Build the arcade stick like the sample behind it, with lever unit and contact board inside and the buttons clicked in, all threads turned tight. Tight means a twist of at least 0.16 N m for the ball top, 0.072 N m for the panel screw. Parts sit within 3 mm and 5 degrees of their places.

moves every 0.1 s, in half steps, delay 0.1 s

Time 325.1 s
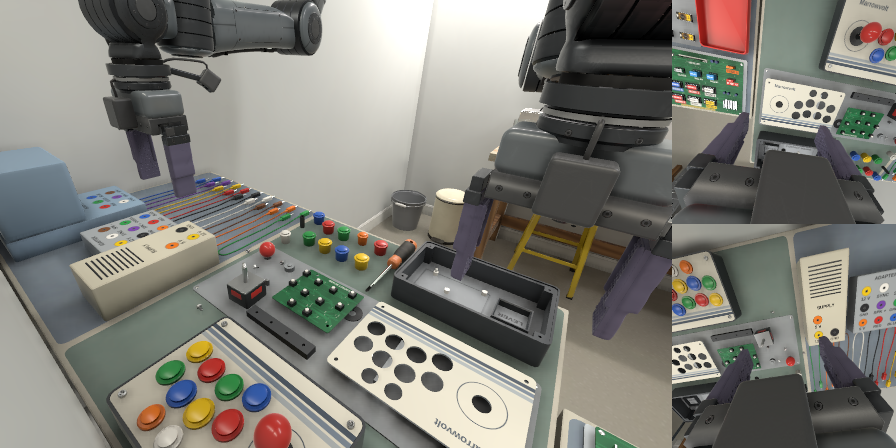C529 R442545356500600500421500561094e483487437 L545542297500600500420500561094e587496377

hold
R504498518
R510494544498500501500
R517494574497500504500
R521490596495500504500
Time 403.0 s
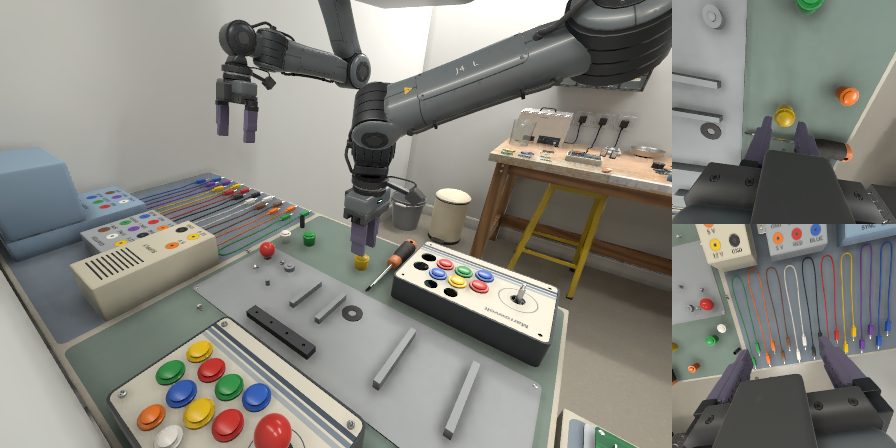C529 R443547442490599487420500560094e517508507 L523589384500600500560500580033e580489345

L501526502
L500516500
hold
hold
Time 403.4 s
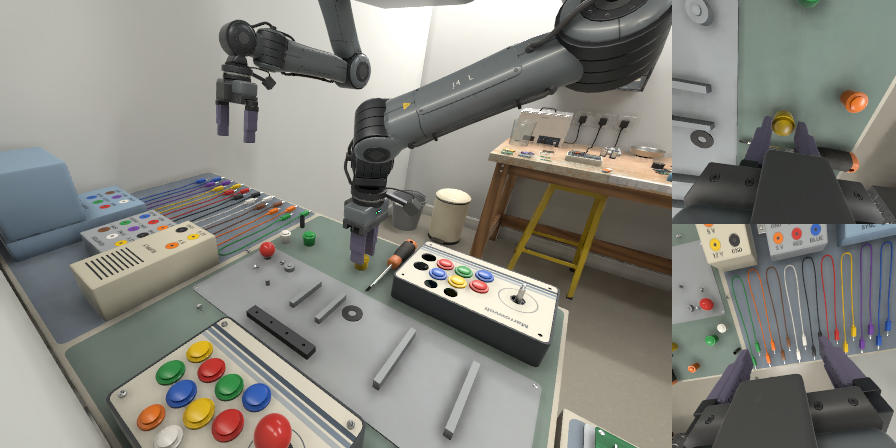C529 R443547442490599487420500560094e517508507 L522594384500600500561500580033e580491347

L500498500500500500467
hold
L499500498
hold
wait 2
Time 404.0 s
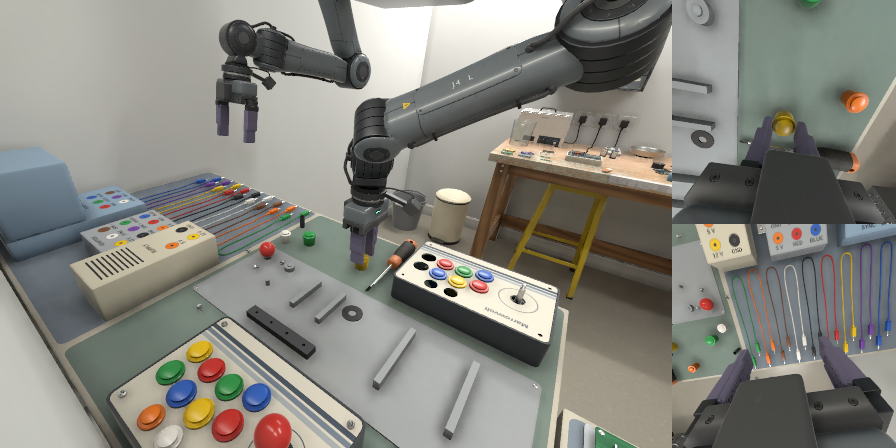C529 R443547442490599487420500560094e517508507 L522594384500600500561500580025e580491347

hold
hold
L513470499
L529442495
L563438484e557462466
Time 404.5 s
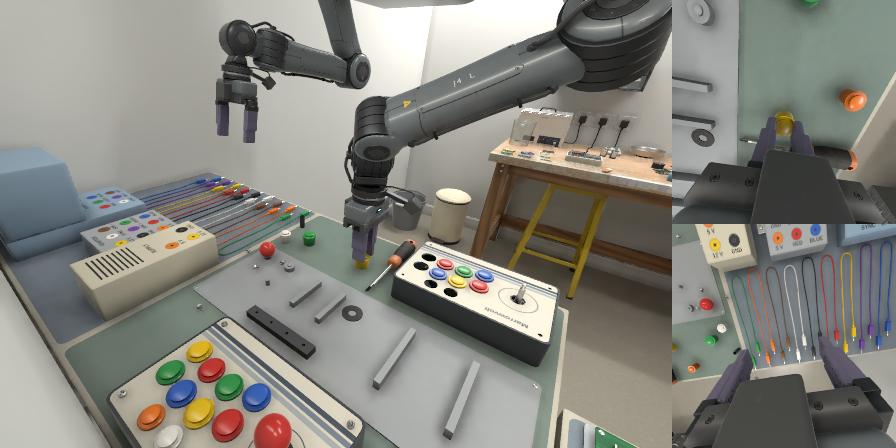C529 R443547442490599487420500560094e517508507 L523591384500600500561500580023e581490346

L595446477
L614452475
L612460476
L588484481
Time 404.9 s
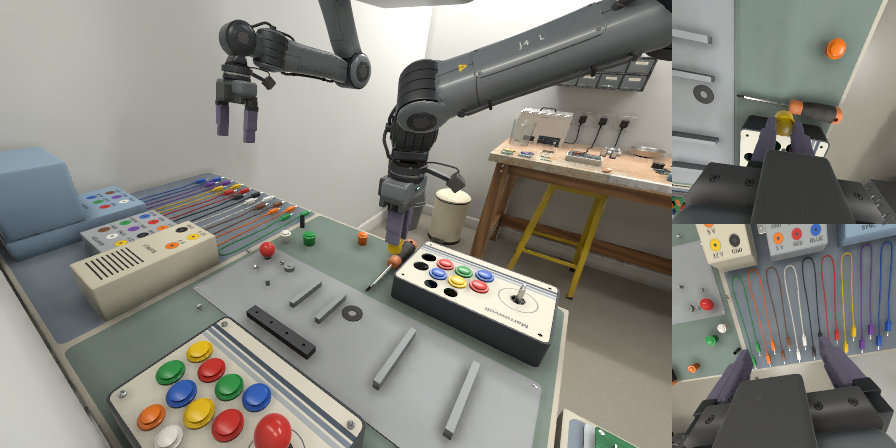C529 R443547442490599486420500560094e517508507 L542579380500600500561500580023e599480340

L558508488
L527512496
L508504498
hold
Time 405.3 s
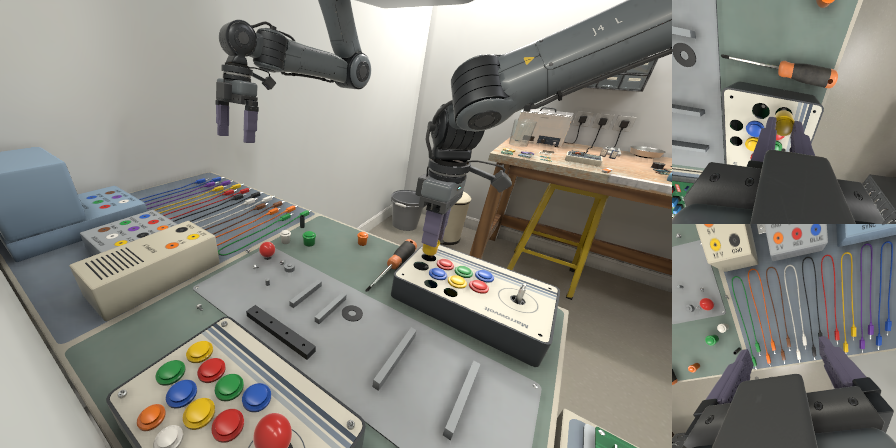C529 R443547442490599487420500560094e517508507 L555578377500600500561500580023e613474340

hold
hold
L500518500
L500534500
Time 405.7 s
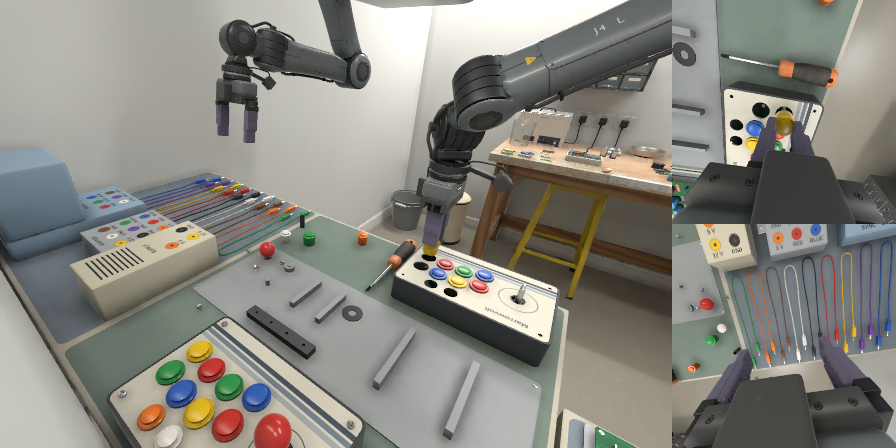C529 R443547442490599487420500560094e517508507 L555578377500600500561500580023e614474340

L501534502
L501530502
L500526500e492506502
L500520500
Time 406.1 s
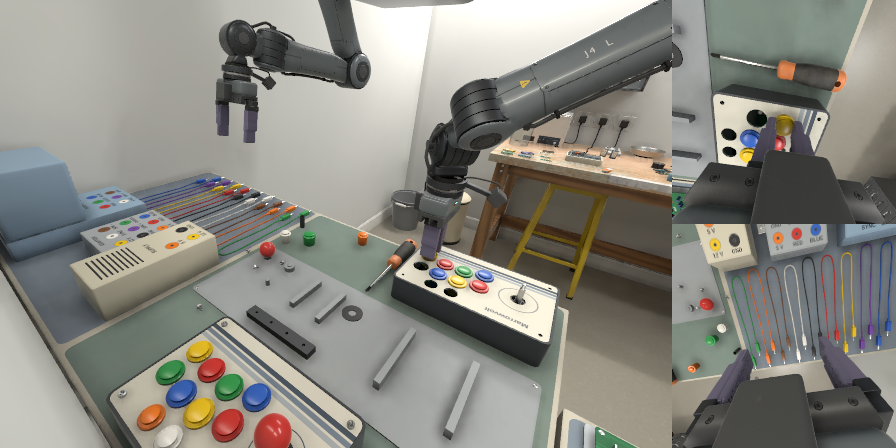C529 R443547442490599487420500560094e517508507 L556586377500600500560500580023e613477342

L500516500
L500518500
L500510500
L500502500
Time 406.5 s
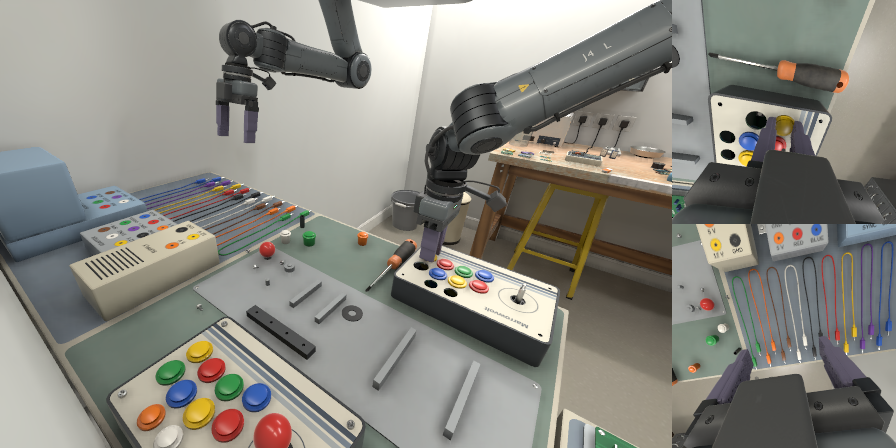C529 R444547442490599486420500560094e517507507 L556586377500600500561500580023e612477342

L500500500
hold
hold
L500500500500500500510
L500500500500500500505
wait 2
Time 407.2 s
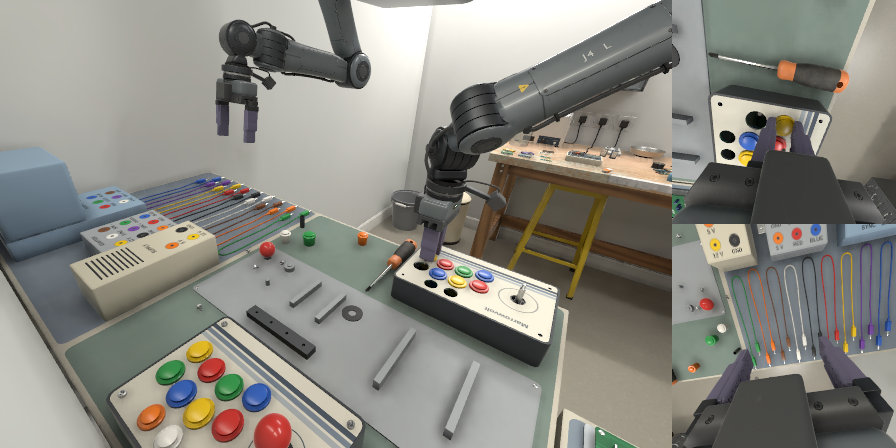C529 R443547442490599487420500560094e517508507 L556586377500600500561500580023e612477341

hold
hold
L496496502500500500505
L480478509
